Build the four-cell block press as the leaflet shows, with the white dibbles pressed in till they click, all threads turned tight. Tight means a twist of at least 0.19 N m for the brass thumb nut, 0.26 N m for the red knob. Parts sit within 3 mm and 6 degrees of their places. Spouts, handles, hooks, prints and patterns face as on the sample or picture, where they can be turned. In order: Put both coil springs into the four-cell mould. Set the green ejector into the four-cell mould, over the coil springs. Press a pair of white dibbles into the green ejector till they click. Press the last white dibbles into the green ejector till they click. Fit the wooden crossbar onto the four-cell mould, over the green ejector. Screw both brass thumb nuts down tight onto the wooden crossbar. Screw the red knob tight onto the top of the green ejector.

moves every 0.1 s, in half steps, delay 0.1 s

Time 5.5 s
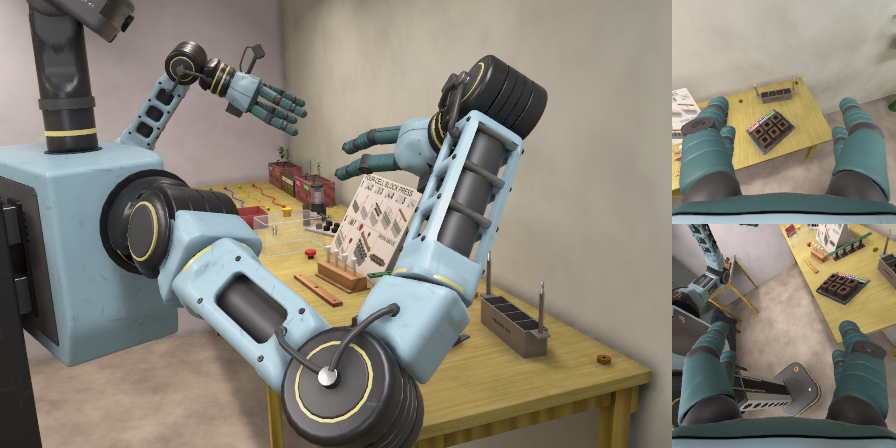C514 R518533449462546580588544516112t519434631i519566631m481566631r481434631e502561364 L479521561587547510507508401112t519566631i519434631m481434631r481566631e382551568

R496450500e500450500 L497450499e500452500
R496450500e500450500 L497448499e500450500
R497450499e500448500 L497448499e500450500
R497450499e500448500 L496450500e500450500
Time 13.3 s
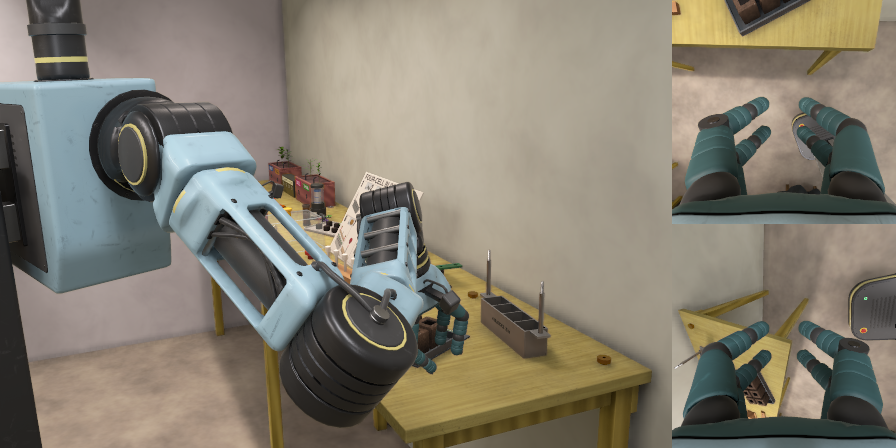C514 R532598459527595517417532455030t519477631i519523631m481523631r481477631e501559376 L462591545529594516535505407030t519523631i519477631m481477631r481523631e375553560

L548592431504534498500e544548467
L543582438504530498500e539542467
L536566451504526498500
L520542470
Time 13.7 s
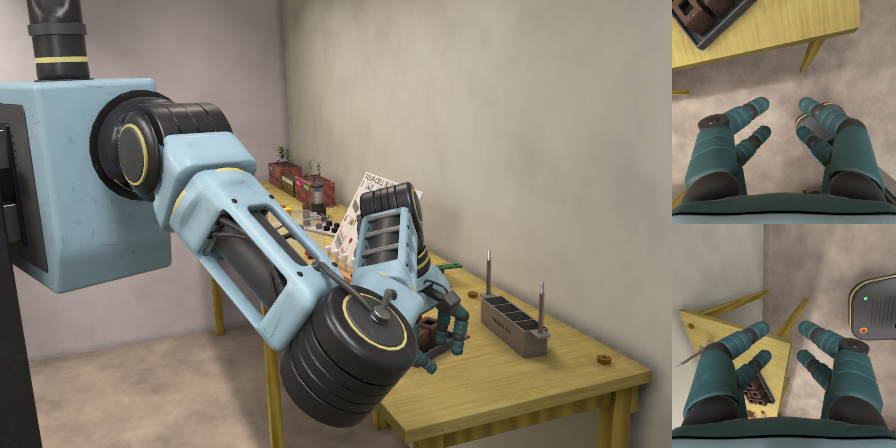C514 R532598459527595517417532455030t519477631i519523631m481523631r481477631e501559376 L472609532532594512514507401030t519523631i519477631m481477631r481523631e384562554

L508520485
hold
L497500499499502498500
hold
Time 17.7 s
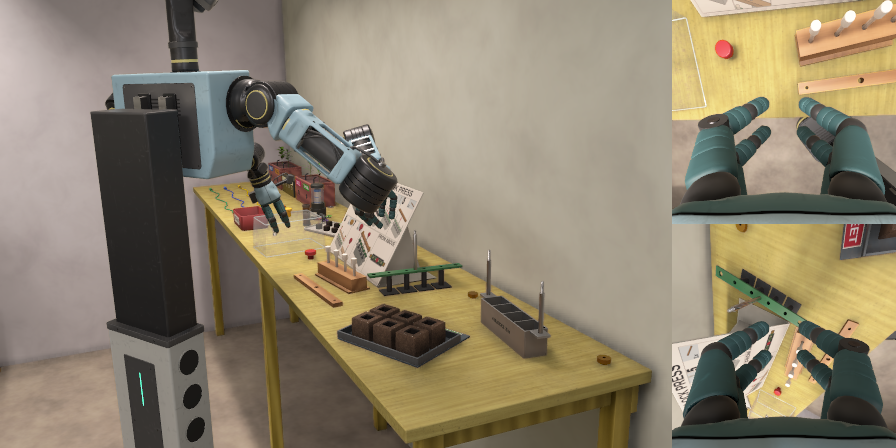C514 R524598664523595523429532437030t519477631i519523631m481523631r481477631e513559576 L452613719530594518531508405030t519523631i519477631m481477631r481523631e360563722

B554549514
B553548514
B551547513
B550545512
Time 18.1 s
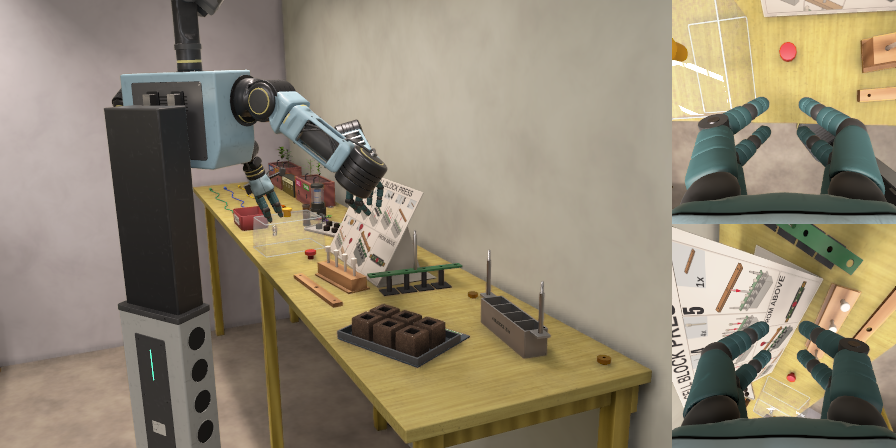C514 R517598701522595524432532434030t519477631i519523631m481523631r481477631e510559612 L443613753529594519535508407030t519523631i519477631m481477631r481523631e351563751

B549544512
B548543512
B546541512
B543539511
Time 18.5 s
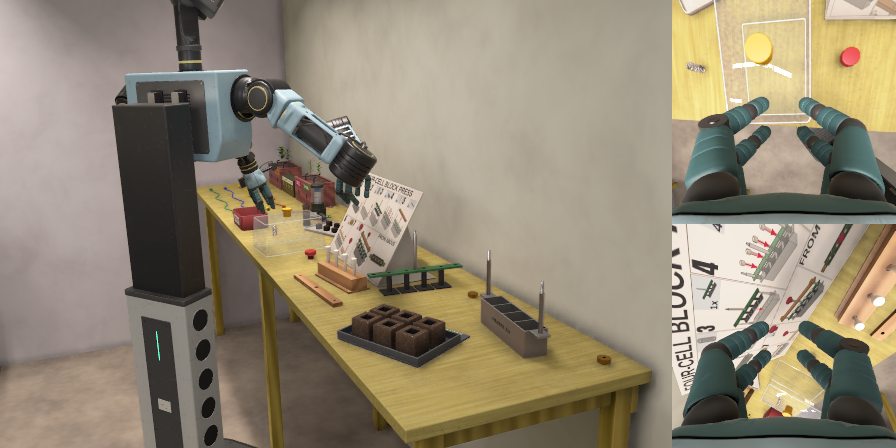C514 R510598733521595525434532432030t519477631i519523631m481523631r481477631e506559645 L434613782528594520538508408030t519523631i519477631m481477631r481523631e342563778

B541538511
B540536510
B538534510
B535531509
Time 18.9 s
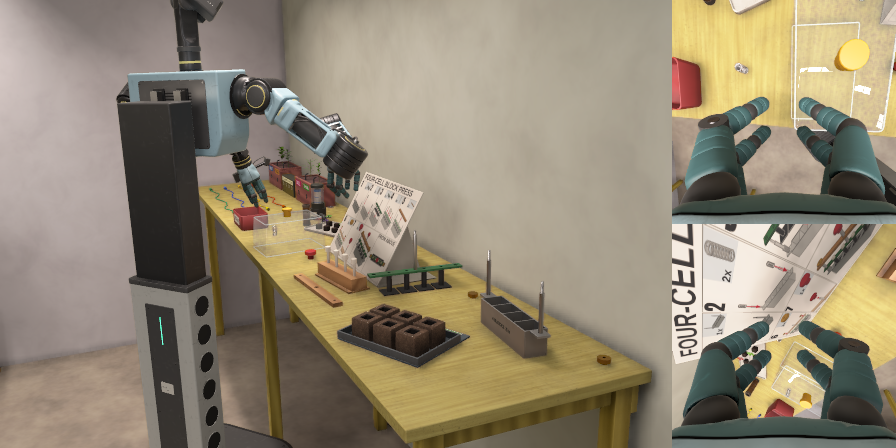C514 R502598761520595526437532430030t519477631i519523631m481523631r481477631e502559672 L425613808528594521541508409030t519523631i519477631m481477631r481523631e333563800

B532529508
B530527507
B528525507
B525522507
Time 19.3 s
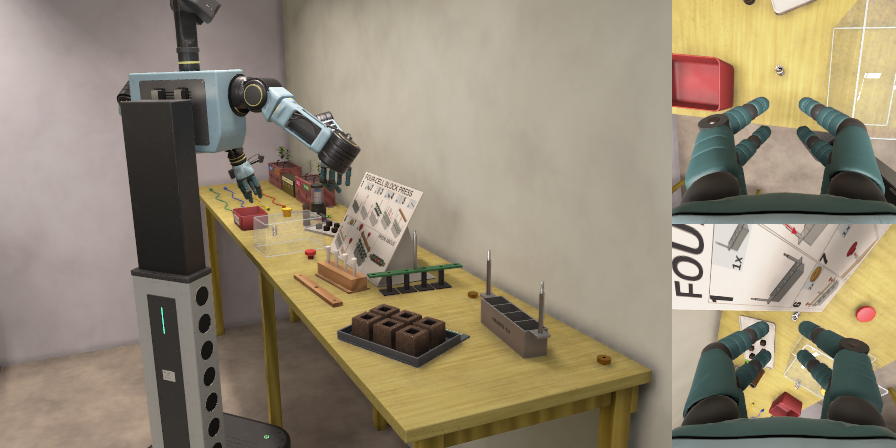C514 R496598783519595526438532428030t519477631i519523631m481523631r481477631e498559694 L418613828527594521544508410030t519523631i519477631m481477631r481523631e326563817

B521519506
B519517505
B516514504
B513511503
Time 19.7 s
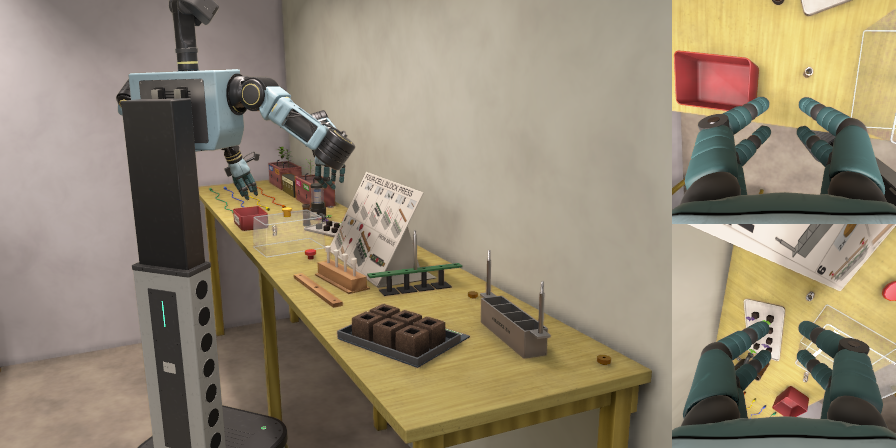C514 R492598798519595526440532427030t519477631i519523631m481523631r481477631e495559709 L412613841527594522545508411030t519523631i519477631m481477631r481523631e321563829

B510509502
B507506502
B504503501
hold
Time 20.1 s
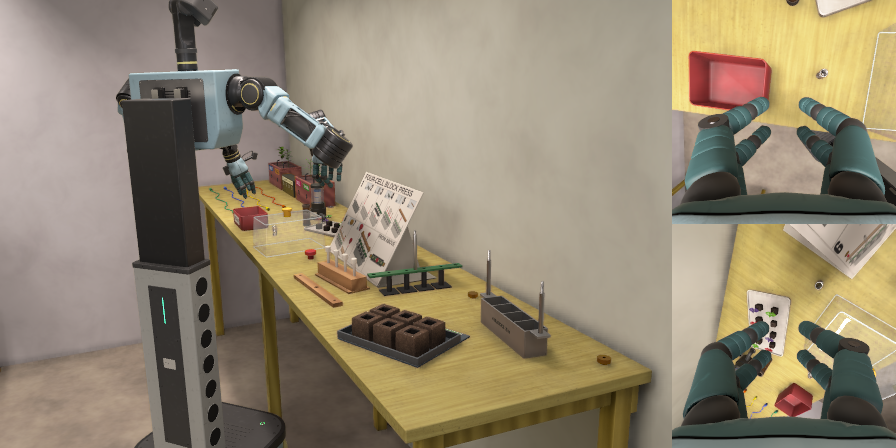C514 R489598805519595527440532427030t519477631i519523631m481523631r481477631e494559716 L410613847527594522546508412030t519523631i519477631m481477631r481523631e318563834

hold
hold
hold
hold
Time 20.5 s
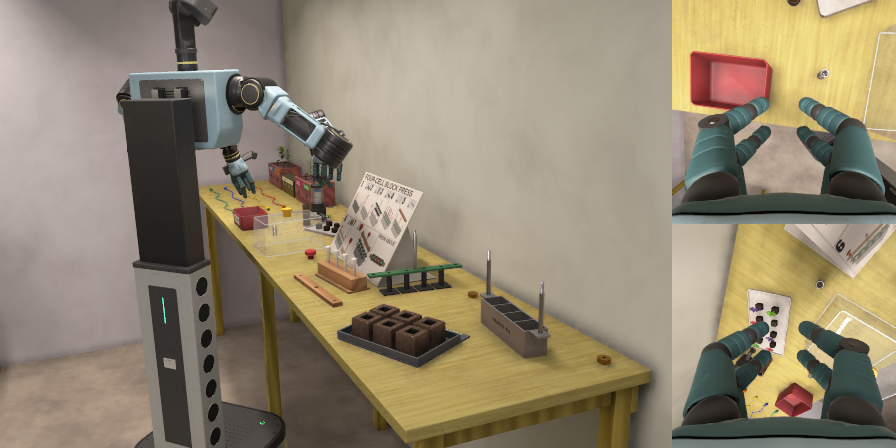C514 R490598805518595527440532427030t519477631i519523631m481523631r481477631e494559716 L410613847527594522546508412030t519523631i519477631m481477631r481523631e318563835

R501516497495516507500 L507510496
R506534495488534515500 L517522489497500499500
R511560490480556523500 L533538481496500497500
R516576487472574530500e484534548 L546548475496500497500
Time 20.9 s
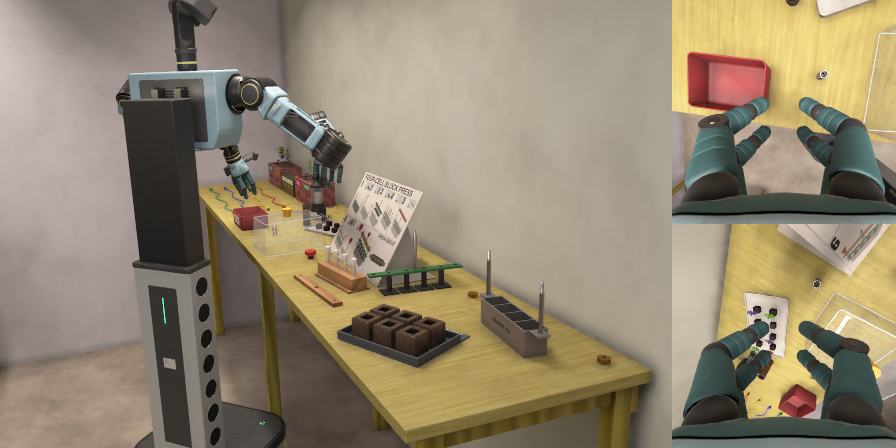C514 R490600804517596523433528431030t519477631i519523631m481523631r481477631e493561717 L411614847527594522546508412030t519523631i519477631m481477631r481523631e320564834

R518588487467586528500e495522556 L554558469496500496500
R521588487461592524500e498516564 L558562464494500496500
R520592486457594517500e496514572 L558562464494500496500
R518594487456592511500e493514575 L553560467494500496500
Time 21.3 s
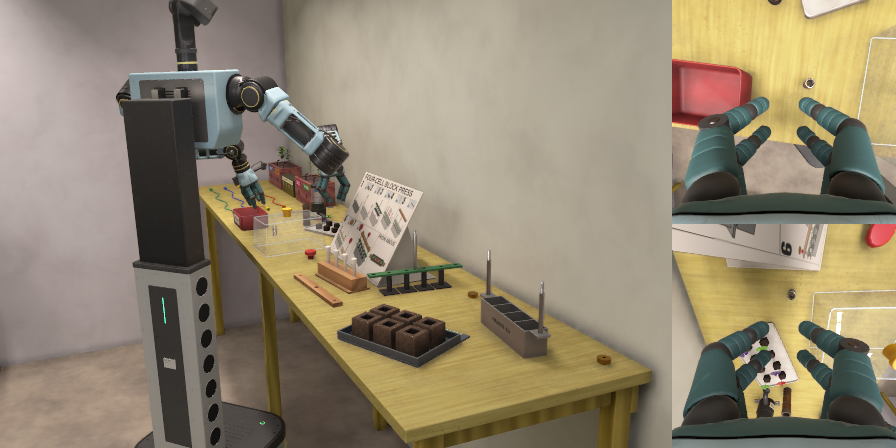C514 R493615802505600499406505467030t519477631i519523631m481523631r481477631e491566726 L420624842528594519546504411030t519523631i519477631m481477631r481523631e328569832

R516590487458582505500e489510572 L542550472
R514580488464568500500 L527540478498502496500
R509558491474546497500 L515528486498502496500
R504536494483528497500 L509518491
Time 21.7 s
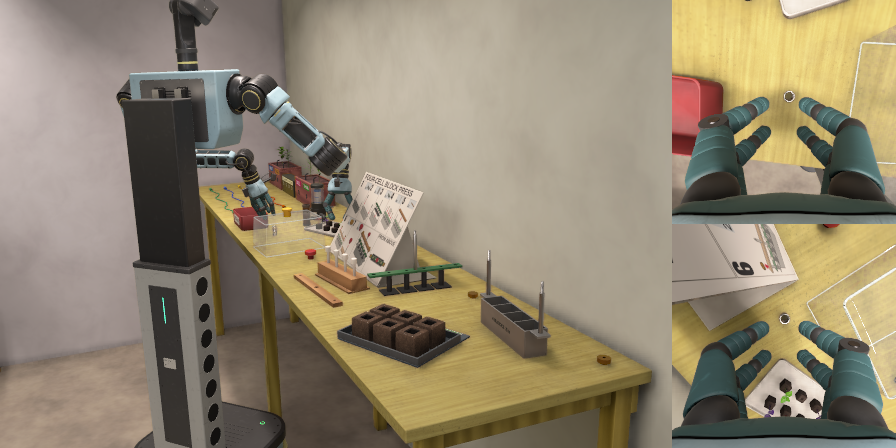C514 R497631800492596474402497517030t519477631i519523631m481523631r481477631e489568739 L428633837529594516546501411030t519523631i519477631m481477631r481523631e336572828

R498516496492514497500
R498506496
hold
hold
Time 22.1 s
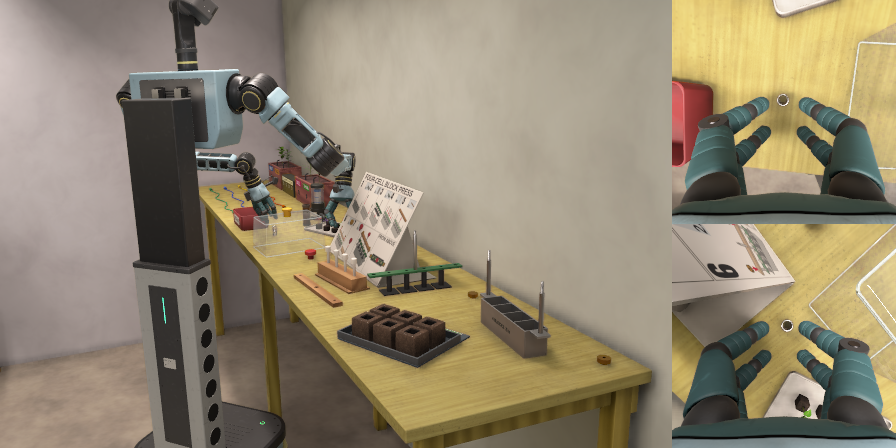C514 R497636799490594467405500530030t519477631i519523631m481523631r481477631e487569743 L430636836530594516546500411030t519523631i519477631m481477631r481523631e337573827

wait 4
R497498499 L496500500
hold
hold
hold
R495518503 L497520499500498500500
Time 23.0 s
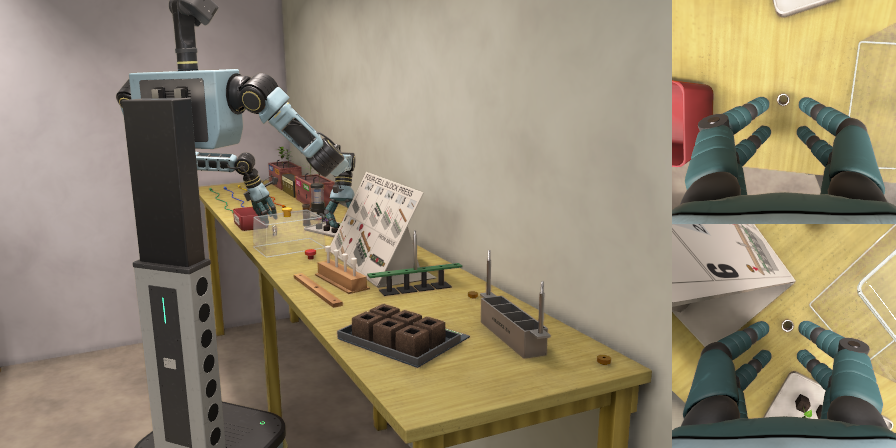C514 R497636799490594468405500530030t519477631i519523631m481523631r481477631e487569743 L430636836531594516546500411030t519523631i519477631m481477631r481523631e337573827

R491538504 L498540501
R489556505 L498560501
R490562503500500500500 L498566501
R494552501 L496556500
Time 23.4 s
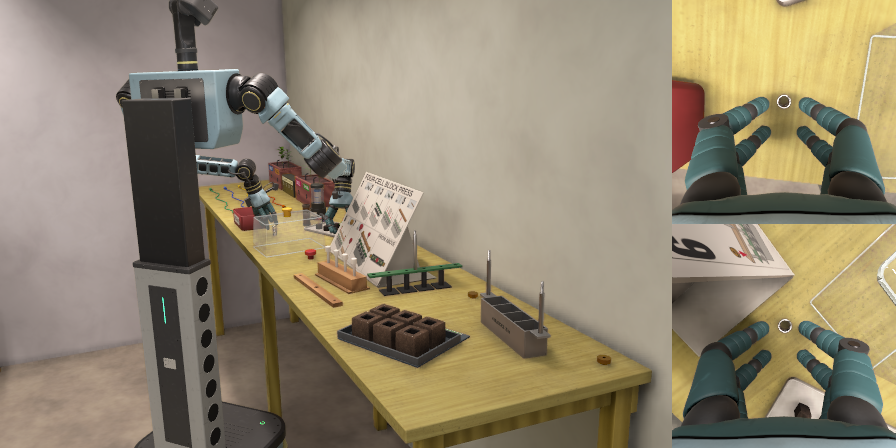C514 R496643800490594467405500530030t519477631i519523631m481523631r481477631e485570745 L430643837530594516546500411030t519523631i519477631m481477631r481523631e338574826

R496536500 L497536499
L497518499
R496506497
hold
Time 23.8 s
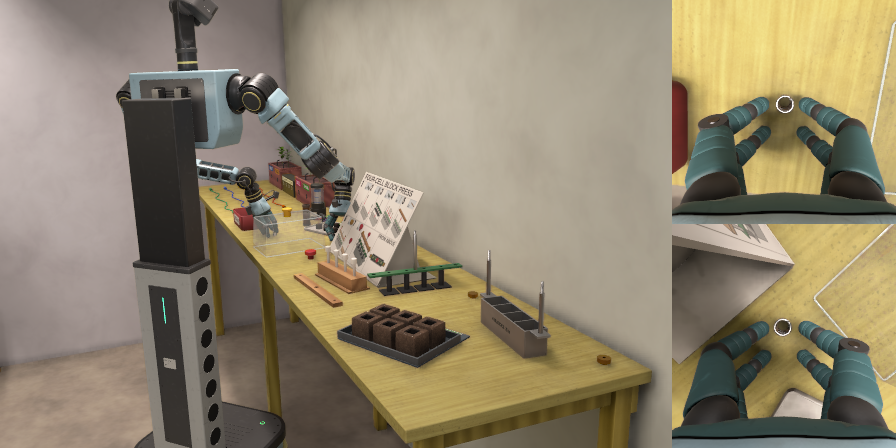C514 R496649800489594467405500530030t519477631i519523631m481523631r481477631e483571748 L430649837530594516546500411030t519523631i519477631m481477631r481523631e340575824

hold
hold
R499496498
R500494496
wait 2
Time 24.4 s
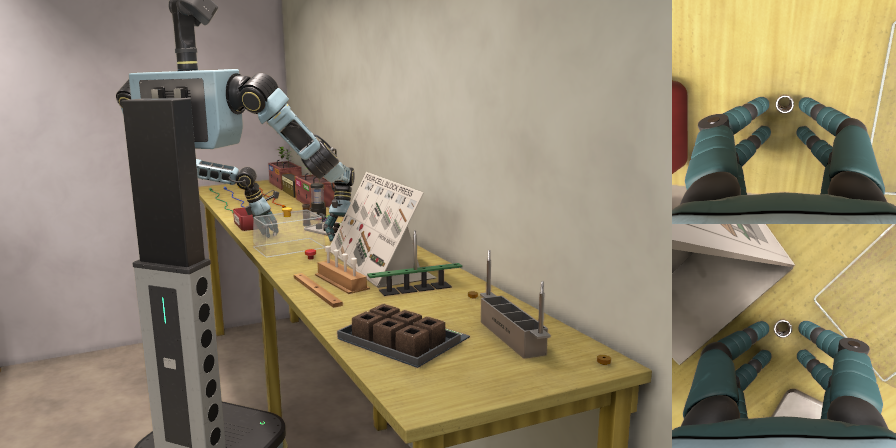C514 R496649799490594467405500530030t519477631i519523631m481523631r481477631e483571747 L430649837530594516546500411030t519523631i519477631m481477631r481523631e340575824

Lm500501500
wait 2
Rt500512500i500488500m500488500r500512500 L496498497t500488500i500512500m500512500r500489500
R498498501t500504499i500494499m500494499r500506499 L498494496
Rt500504500i500496500m500496500r500504500 Lt500494500i500506500m500506500r500494500
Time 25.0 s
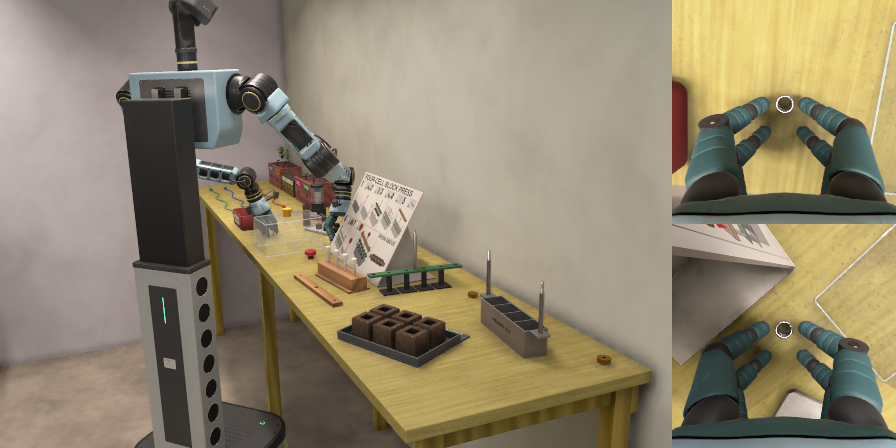C514 R496649799490594467405500530026t519479631i519521631m481521631r481479631e483571747 L430649837530594516546500411026t519521631i519479631m481478631r481522631e340575824

Rt500505500i500494500m500494500r500506500 L499494498t500496498i500507497m500506498r500494498
Rt500506499i500492498m500492498r500508498 Lt500492496i500514494m500511495r500489495
Rt500504500i500496500m500496500r500504500 Lt500488494i500520491m500517492r500483492
Rt500504498i500493497m500496498r500504498 L497498499i500518492
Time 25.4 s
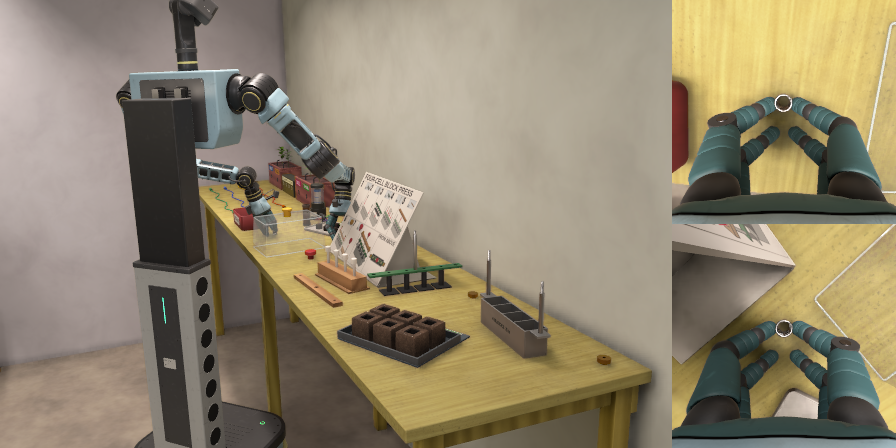C514 R496648799489594467405500530013t519486631i519515632m481513631r481487631e483571747 L430649836530594516546500411012t519514631i519485631m481489629r481511629e340575824

Rt500509496i500486494m500490495r500510495 Lt500488495i500519491r500490495
Rt500513494i500479490m500484492r500516492
hold
hold
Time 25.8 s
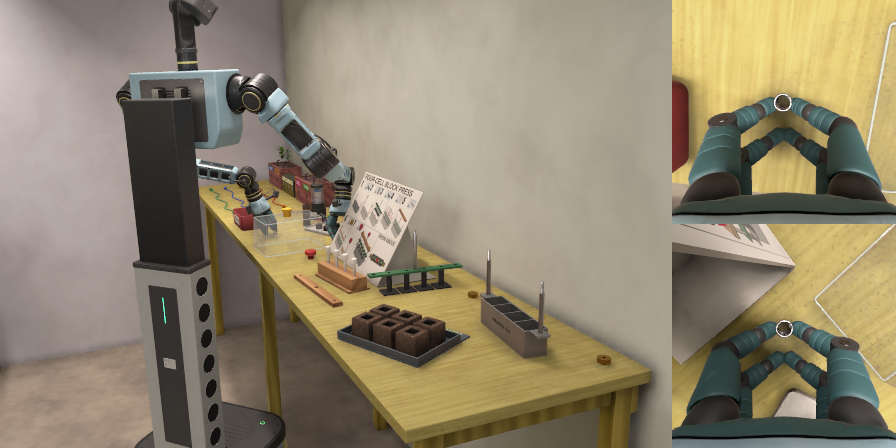C514 R496649799490594467405500530011t519487631i519514631m481506628r481494628e483571747 L430649836530594516546500411010t519513630i519486631m481494627r481506627e340575824

R499478498 L497480499
R497454499 L497458499
R497420499502496499500 L498426501
R496394502505488502500 L499402503
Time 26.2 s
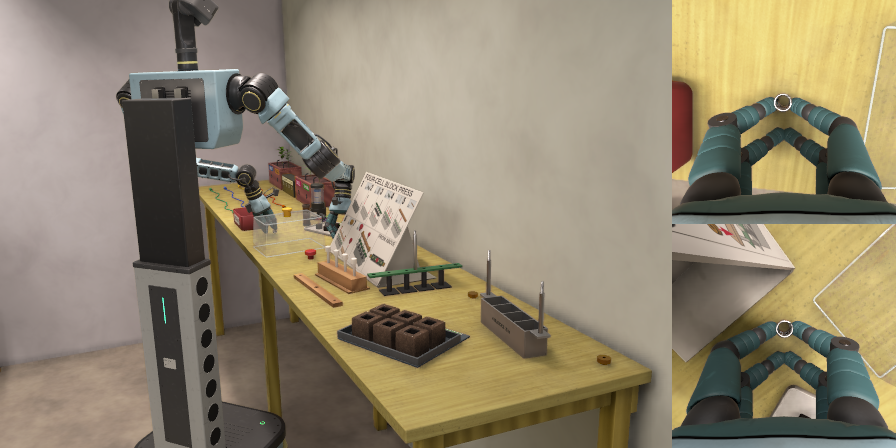C514 R496645799490594467405500530011t519487630i519514631m481506628r481494628e484571746 L430646837530594516546500411010t519513630i519486631m481494627r481506627e339574825

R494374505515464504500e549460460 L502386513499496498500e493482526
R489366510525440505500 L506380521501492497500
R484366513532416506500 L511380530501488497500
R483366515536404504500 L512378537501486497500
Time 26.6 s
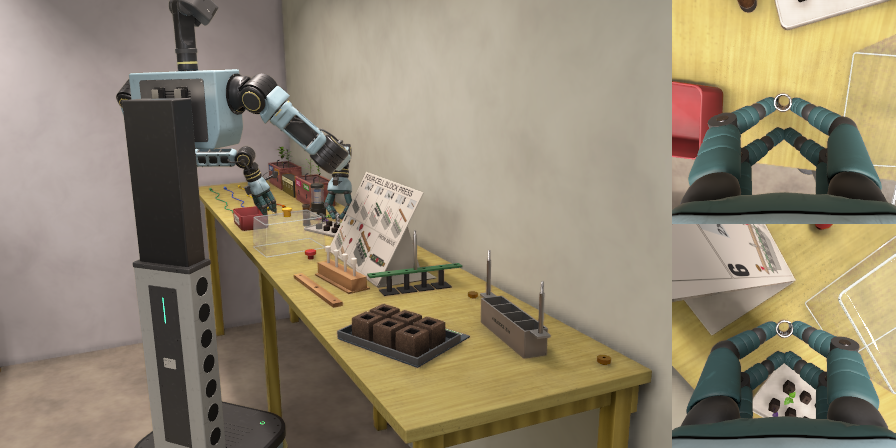C514 R496626801494596474401497513011t519487630i519514631m481506628r481494628e492565739 L430628838531594516548499412010t519513630i519486631m481494627r481506627e337571829

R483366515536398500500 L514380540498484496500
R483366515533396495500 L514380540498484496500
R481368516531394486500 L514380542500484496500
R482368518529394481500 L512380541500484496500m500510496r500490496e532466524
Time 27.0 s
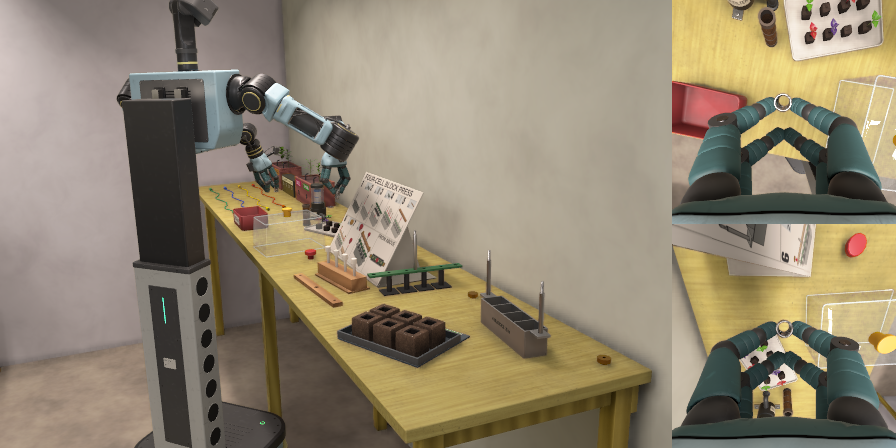C514 R494603804504600494410501456011t519487630i519514631m481506628r481494628e499555731 L433607845531593519556498417002t519509629i519491629m481494627r481506627e340566835

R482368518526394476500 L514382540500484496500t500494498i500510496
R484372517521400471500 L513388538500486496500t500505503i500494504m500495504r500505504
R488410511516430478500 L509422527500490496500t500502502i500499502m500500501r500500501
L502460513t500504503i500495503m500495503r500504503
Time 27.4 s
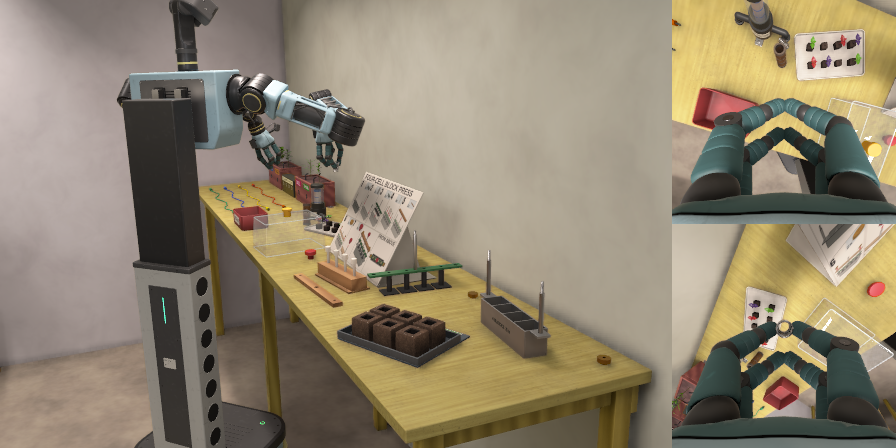C514 R491581808514598516454521414011t519487630i519514631m481506628r481494628e504544727 L436587852532592522563496422000t519507629i519494628m481494629r481507629e345559839

R496486502503488496500 Lt500502501
Lm500497501r500503501
hold
hold
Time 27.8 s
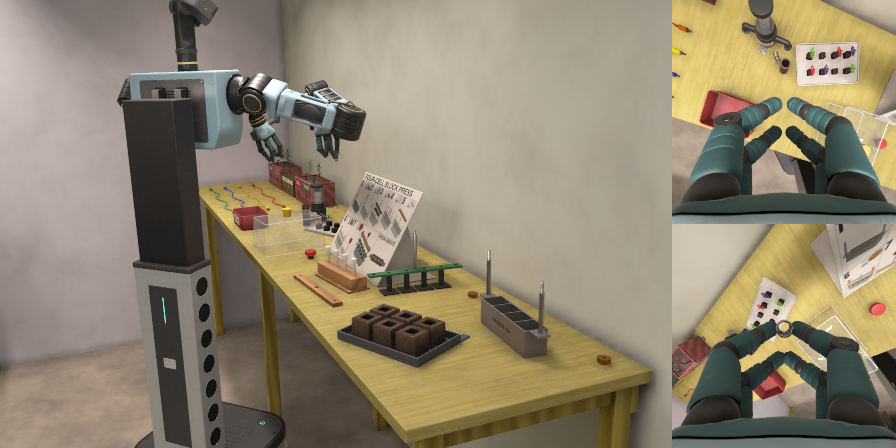C514 R491575809516596522469526408011t519487630i519514631m481506628r481494628e505541726 L436582854532592522565496424005t519511631i519490631m481490631r481510631e346557840

hold
R496498497
L497498499
hold
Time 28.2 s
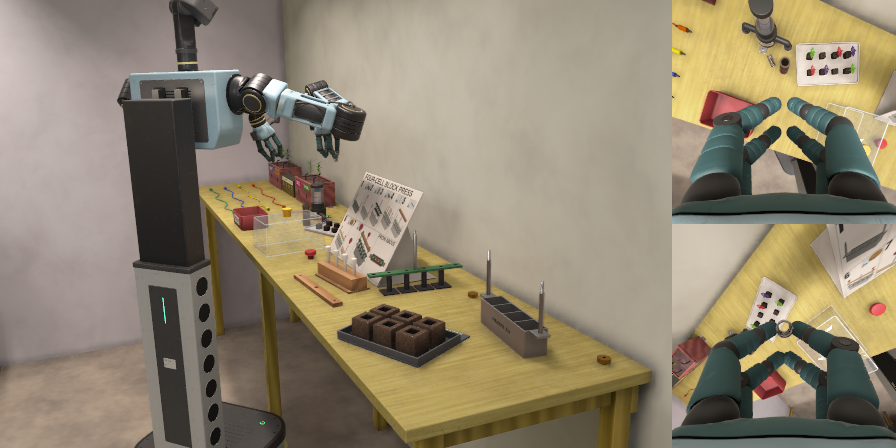C514 R491575809516596522469526408011t519487630i519514631m481506628r481494628e505541726 L436582854532592522565496424005t519511631i519489631m481489631r481511631e346557840

hold
hold
hold
hold
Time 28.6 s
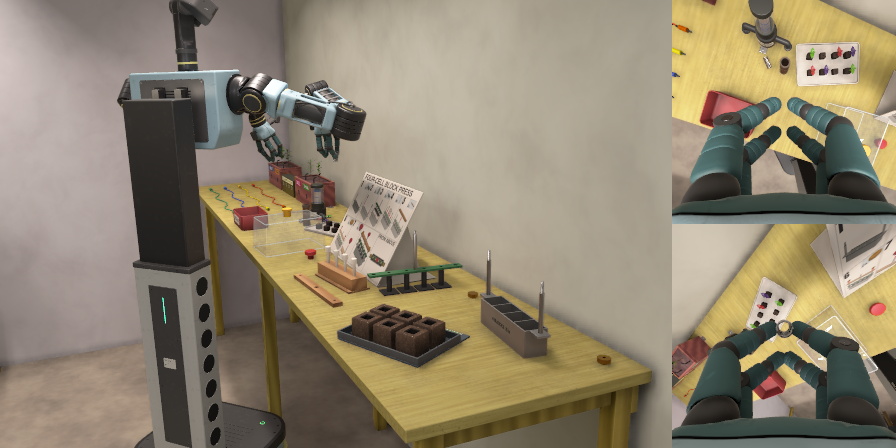C514 R491575808516596522469526408011t519487630i519514631m481506628r481494628e505541726 L436582854532592522565496424005t519511631i519489631m481489631r481511631e346557840

hold
hold
hold
hold
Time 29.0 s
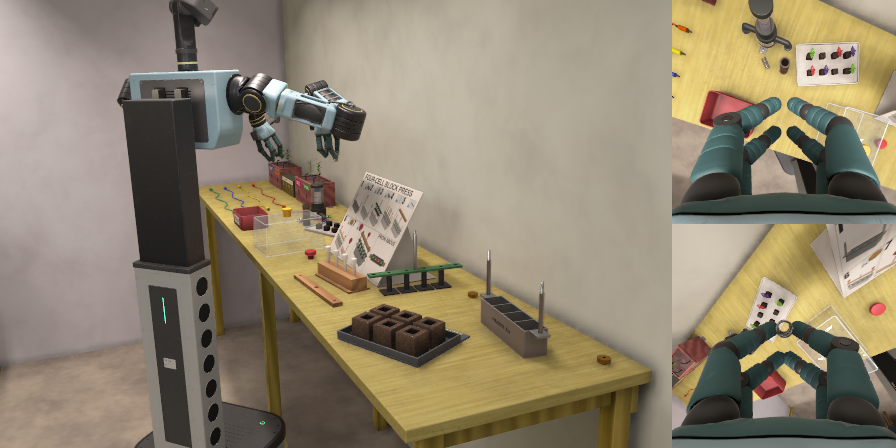C514 R491575808516596522469526408011t519487630i519514631m481506628r481494628e505541726 L436582854532592522565496424005t519511631i519489631m481489631r481511631e346557840

Ri500479490
B500501499
B500504494
B501508485
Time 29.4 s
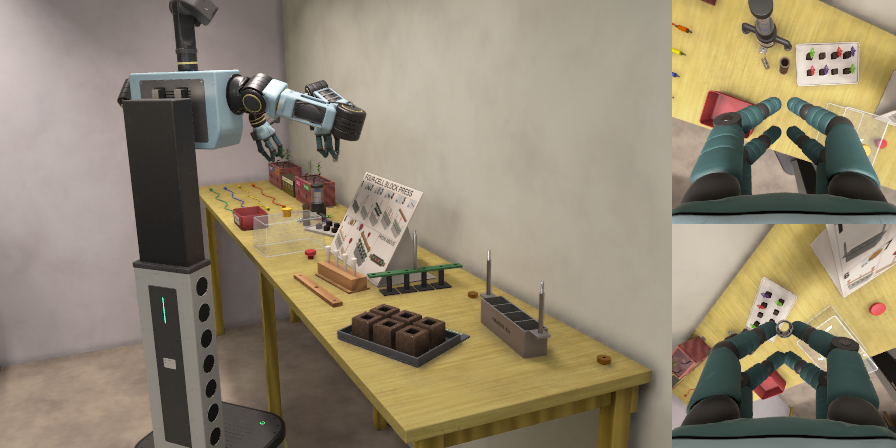C514 R491575808516596522469526408011t519487630i519514631m481506628r481494628e505541726 L437582854532592522565496424005t519511631i519489631m481489631r481511631e346557840

B502514475
B503520466
B504525457
B505529449
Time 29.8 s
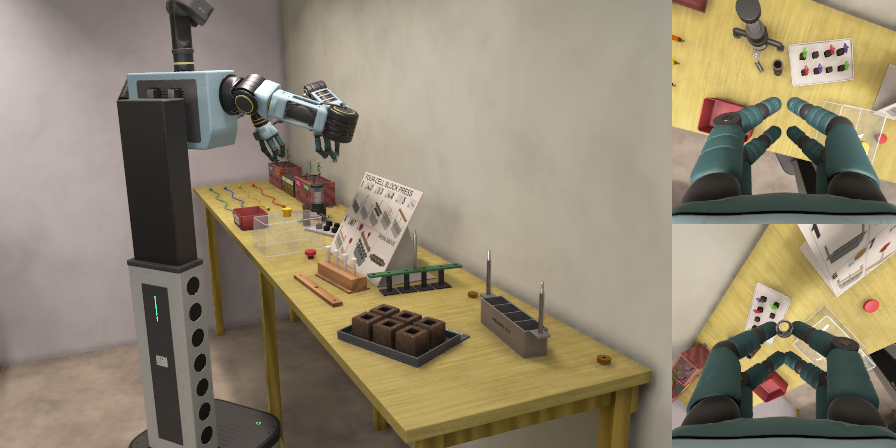C514 R490575802518596520461526411011t519487630i519514631m481506628r481494628e499542721 L440582853534592519558496419005t519511631i519489631m481489631r481511631e348557846

B505533442
B506536436
B507539431
B508542426
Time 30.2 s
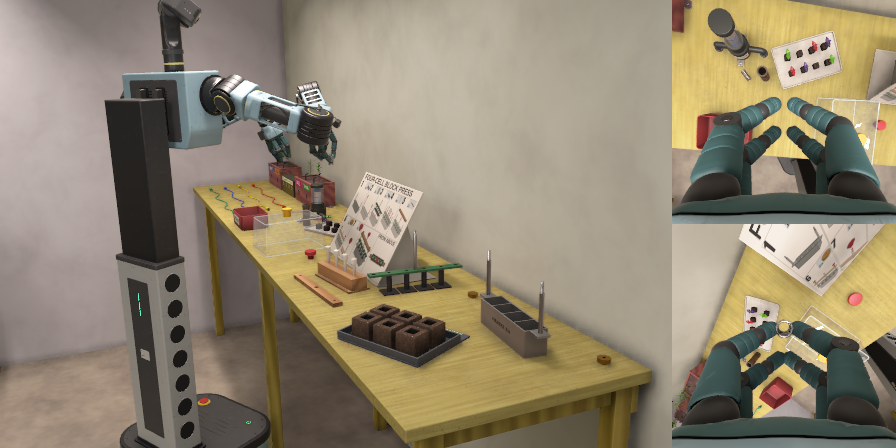C514 R487575790521596517446526420011t519487630i519514631m481506628r481494628e482542709 L447582849537592513542496409005t519511631i519489631m481489631r481511631e355557858

B508544423
B508546420
B508546419
B509546419
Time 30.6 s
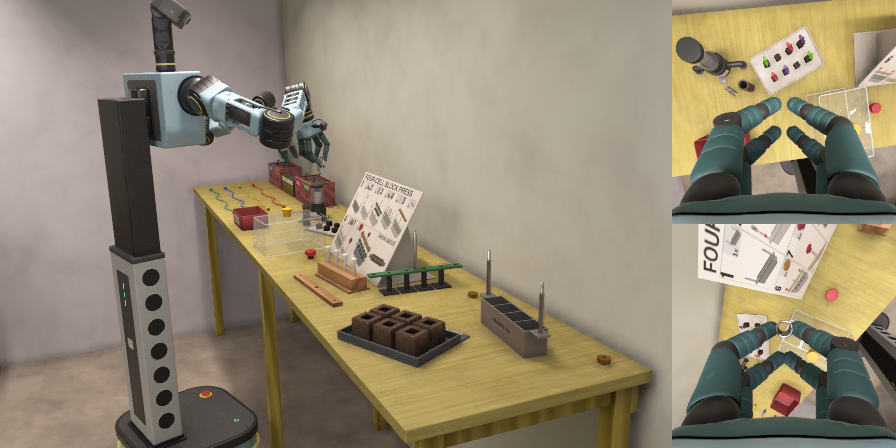C514 R479575776524596511429526435011t519487630i519514631m481506628r481494628e456542699 L454582843539592504520496402005t519511631i519489631m481489631r481511631e367557872

B509545421
B508544423
B507542426
B507539431
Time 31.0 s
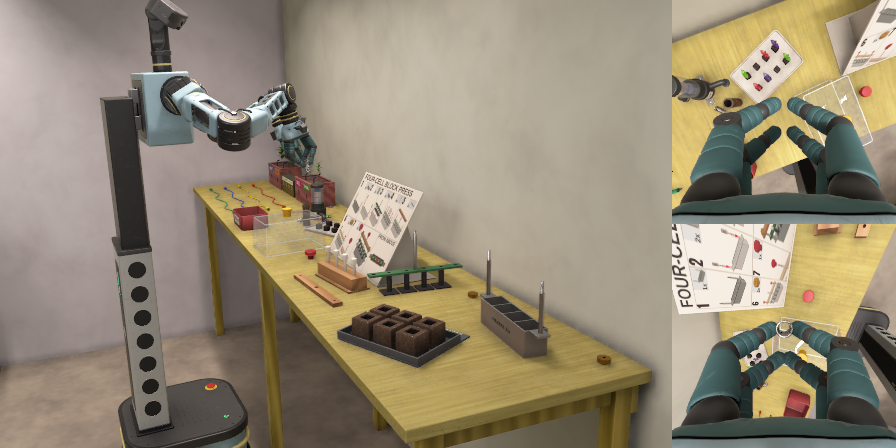C514 R469575764526596505415526454011t519487630i519514631m481506628r481494628e427541694 L460582835539592494496496400005t519511631i519489631m481489631r481511631e382557884

B506536437
B505532443
B504528450
B504524458
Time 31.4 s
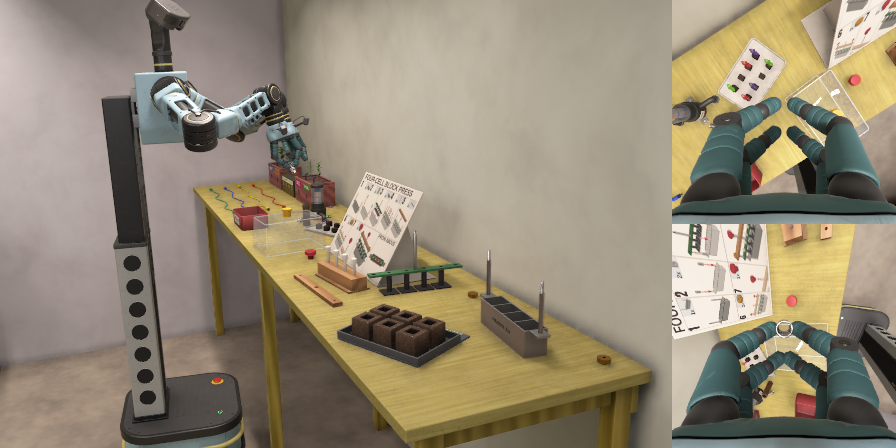C514 R458575756527596500408526470011t519487630i519514631m481506628r481494628e403541695 L463582827537592487477495403005t519511631i519489631m481489631r481511631e396557890

B503519467
B502514476
B501508486
hold
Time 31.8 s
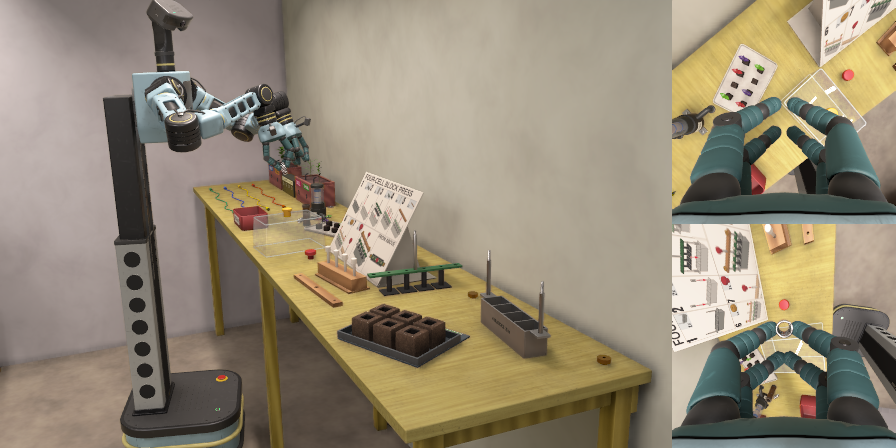C514 R453575754527596498406526479011t519487630i519514631m481506628r481494628e391541698 L464582824536592484469495405005t519511631i519489631m481489631r481511631e405557893

hold
L496500502t500502500i500498500m500498500r500502500
L493510517501500502500t500514500i500486500m500486500r500514500
L488524539503500505500t500519500i500481500m500481500r500519500
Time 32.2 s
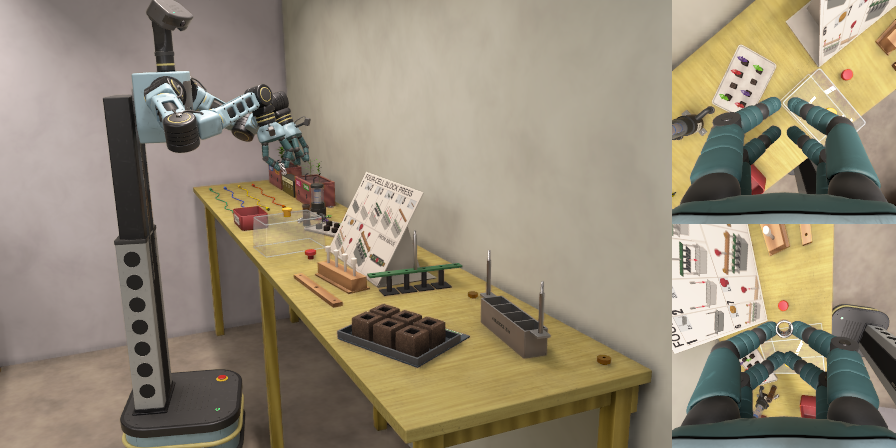C514 R453575753527596498406526479011t519487630i519514631m481506628r481494628e390541698 L464582823536592484468496405008t519512631i519488631m481488631r481512631e405557893

L485542568505500511500
L480556589507500514500t500508500
L475564602506500517500
L474568609506498517500i500498500
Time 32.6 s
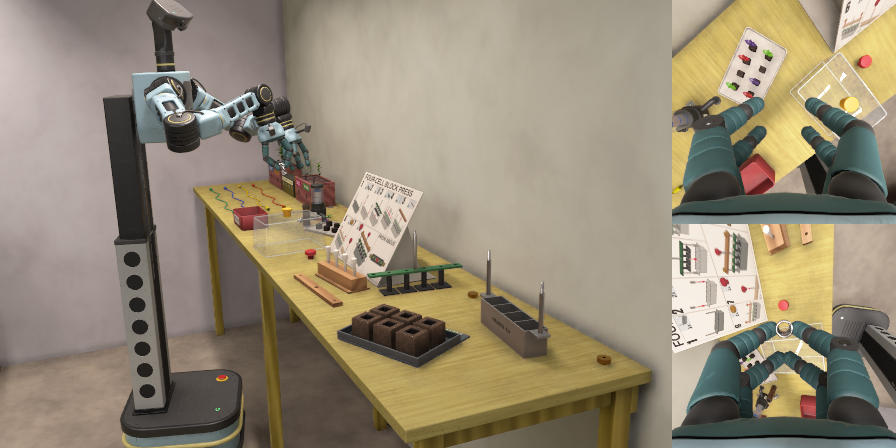C514 R453575753527596498406526479011t519487630i519514631m481506628r481494628e390541698 L461590835530594486468496405042t519530631i519471631m481471631r481529631e402559900

L474568612509498518500e452510560
L474566612509500518500
L474564612509500518500
L474564614509500518500
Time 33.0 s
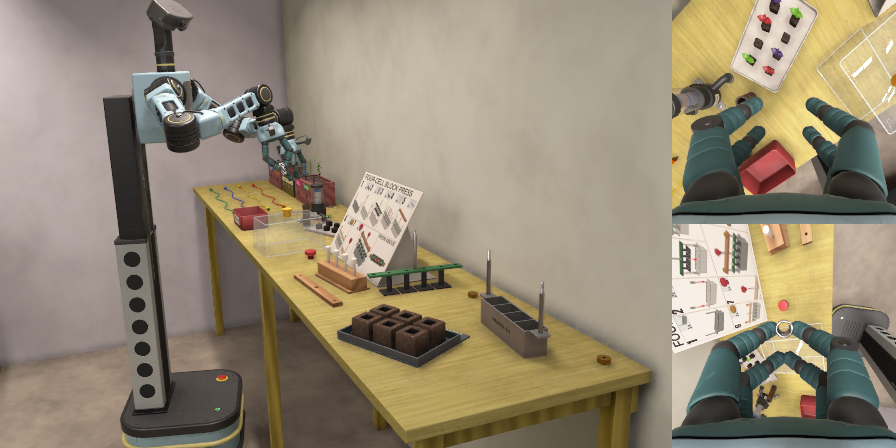C514 R453575753527596498406526479011t519487630i519514631m481506628r481494628e390542698 L457601854520598491469497405044t519530631i519470631m481470631r481530631e393560911

L474564614509498518500
L473564615509498518500
L474566612509500518500
Rt500511496i500478489 L475568607509500518500
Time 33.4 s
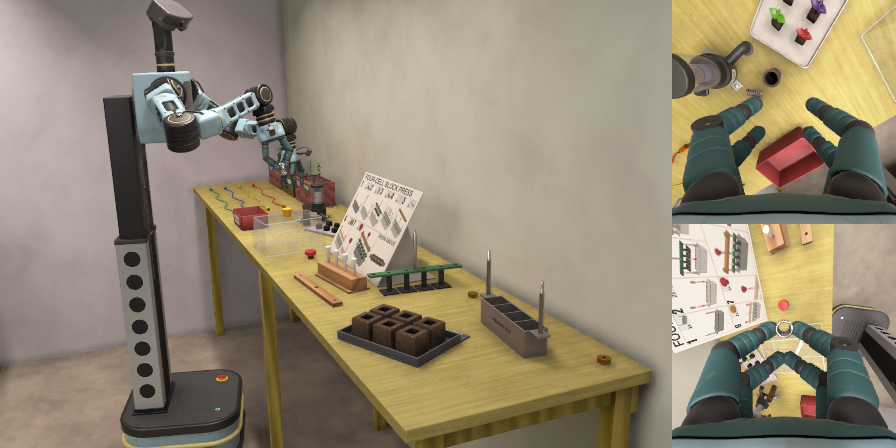C514 R453575753527596498406526479011t519487630i519514631m481506628r481494628e390542698 L452613873509599496470499405044t519530631i519470631m481470631r481530631e385559920

L478568590507500514500
L482564567505498511500
L488550539
L494536519504500503500
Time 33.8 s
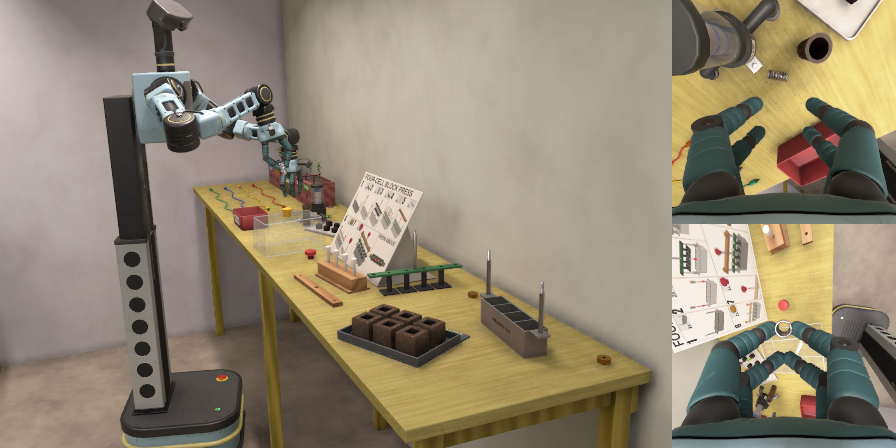C514 R453575753527596498406526479011t519486631i519513631m481506628r481494628e390542698 L449625888501600499470499405044t519530631i519470631m481470631r481530631e381558923

L496518506
hold
hold
hold
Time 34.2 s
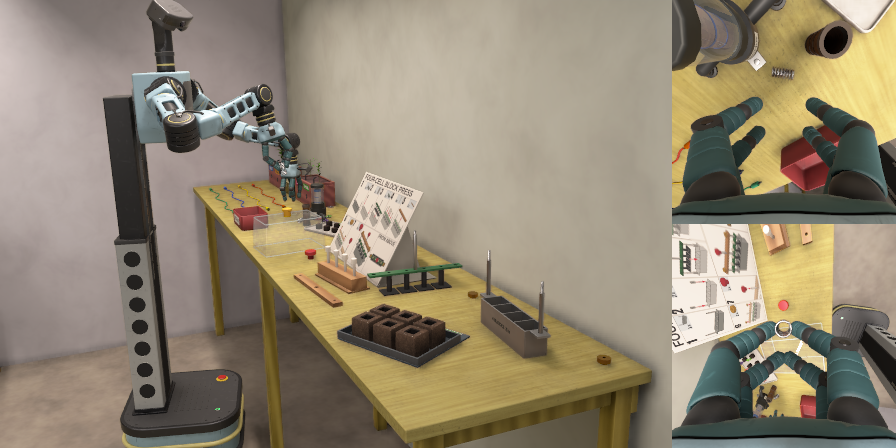C514 R453575753527596498406526479011t519486631i519513631m481506628r481494628e390542698 L448628890500600500470500405044t519530631i519470631m481470631r481530631e381559923

hold
hold
hold
L499498498
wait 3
L500518500
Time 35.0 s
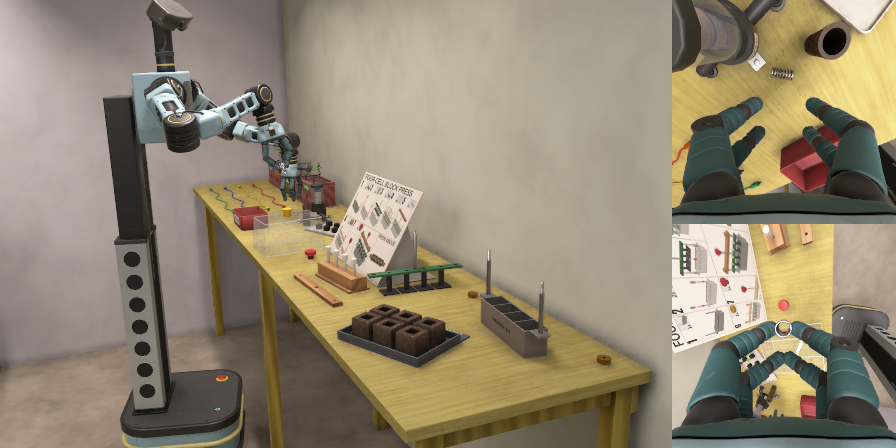C514 R453575753527596498406526479011t519486631i519513631m481506628r481494628e390542698 L449628889500600500470501405044t519530631i519470631m481470631r481530631e381559923

L502536499500498500500
L504554498
L505560497498496501500
L505566497
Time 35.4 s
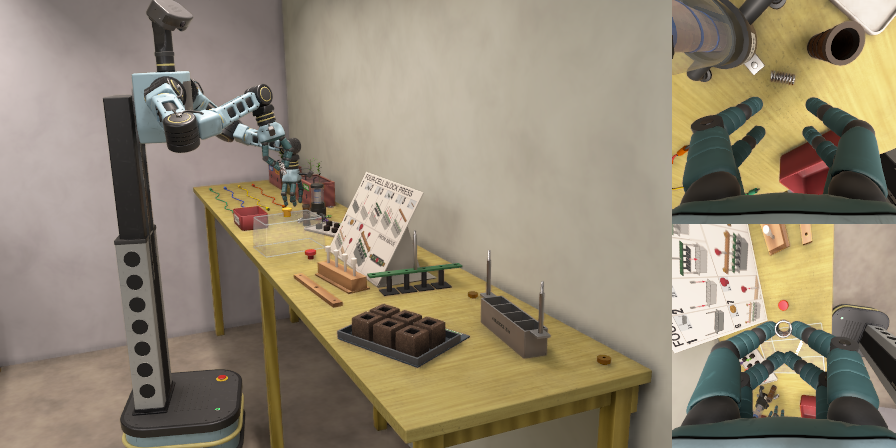C514 R453575753527596498406526479011t519486631i519513631m481506628r481494628e390542698 L449634889500600500471500404044t519530631i519470631m481470631r481530631e382560921

L505566497e507526465
L505566497
L505562497
L504548498501500497500
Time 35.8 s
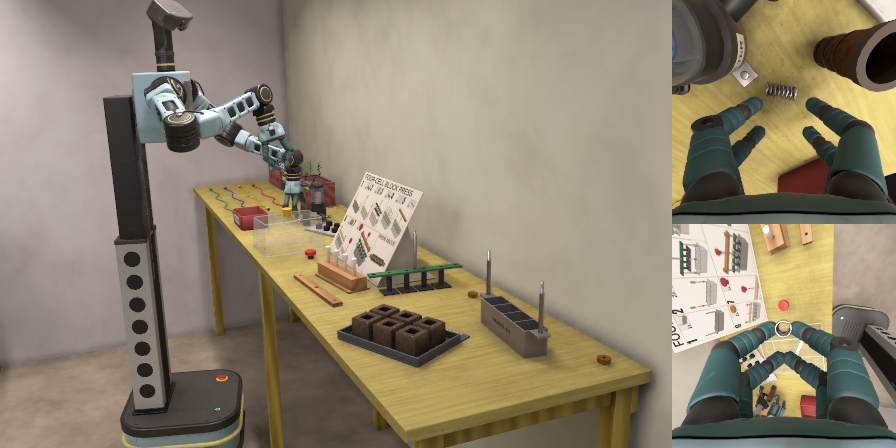C514 R453575753527596498406526479011t519486631i519513631m481506628r481494628e390541698 L451646889499600499472499404044t519530631i519470631m481470631r481530631e383565915

L502532499
L500516500
hold
hold
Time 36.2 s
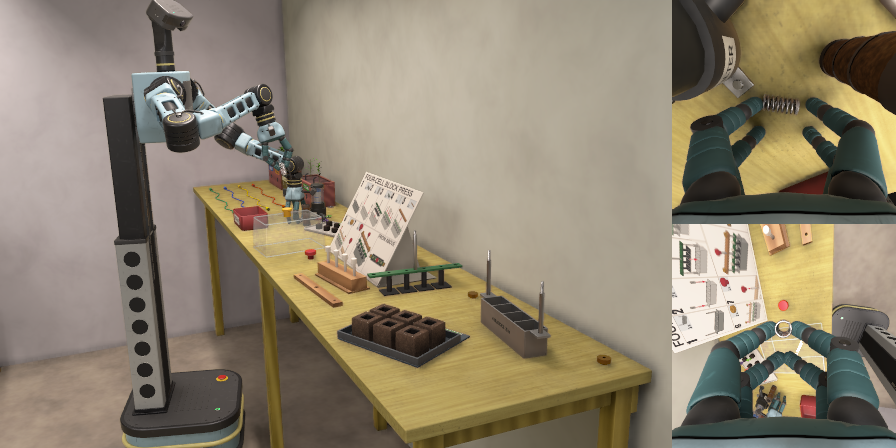C514 R452575753527596498406526479011t519486631i519513631m481506628r481494628e390541698 L452651888500600500472500404044t519530631i519470631m481470631r481530631e385567912

Rt500512495i500480490
hold
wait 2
L498502501t500488500i500512500m500511500r500489500
L497498504m500512500
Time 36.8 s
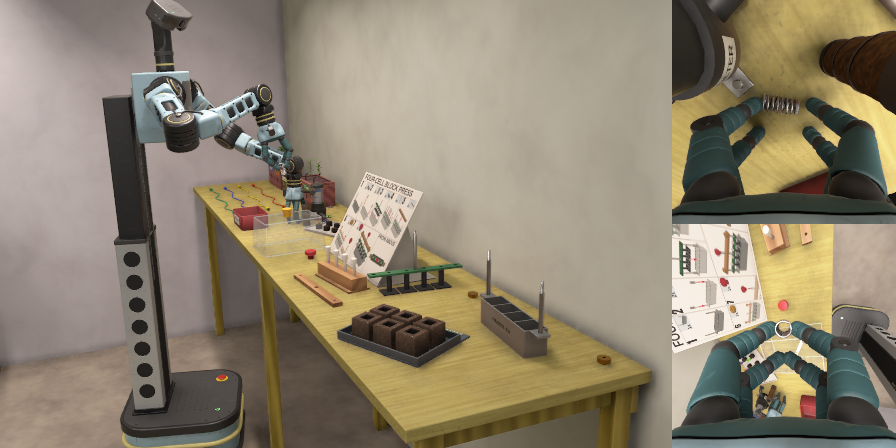C514 R452575753527596498406526479011t519486631i519513631m481506628r481494628e390542698 L452651888500600500472500404044t519530631i519470631m481470631r481530631e385567912

L497498504t500488500i500512500m500512500r500488500
Lt500500499i500501500m500501500r500499500
L496498502500498500500t500498499i500506498m500502499r500497499
Lt500494497i500511496m500506497r500494497
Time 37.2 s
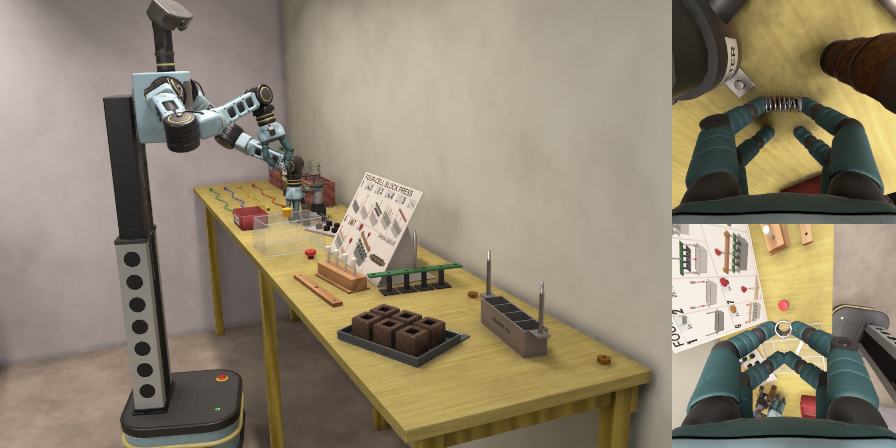C514 R453575753527596498406526479011t519486631i519513631m481506628r481494628e390542698 L452651889500600500472500404029t519522631i519477632m481480631r481520631e384566912

Lt500492497i500512495m500509496r500491496
Lt500490497i500513496m500510497r500490497
Lm500506498r500494498
Lt500491498
